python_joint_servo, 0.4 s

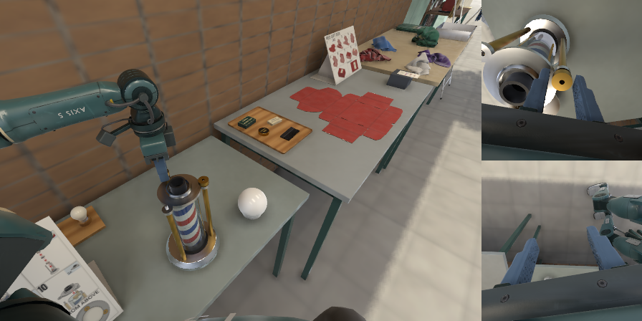R joints -2 140 5 125 -45 66 123, 330 -310 431, -1 0 -100, -100 9 1, 64. L joints 72 73 -73 109 -94 92 -11, 410 361 281, -1 0 -100, 73 68 -1, 32. Torso joints 455. Base. Head 22 41. Camera 107 32 671, 70 28 -66, 38 -93 0
right.servo_j([-0.026, 2.444, 0.090, 2.174, -0.778, 1.155, 2.141])
right.gripper.move(0.064)
left.servo_j([1.265, 1.274, -1.279, 1.909, -1.646, 1.603, -0.200])
left.gripper.move(0.032)
torso.move(0.455)
base.move(0.000, 0.000, 0.000)
head.move(0.386, 0.721)

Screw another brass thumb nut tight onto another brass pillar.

right.servo_j([-0.025, 2.444, 0.090, 2.174, -0.778, 1.156, 2.141])
left.servo_j([1.263, 1.277, -1.276, 1.913, -1.649, 1.601, 0.732])
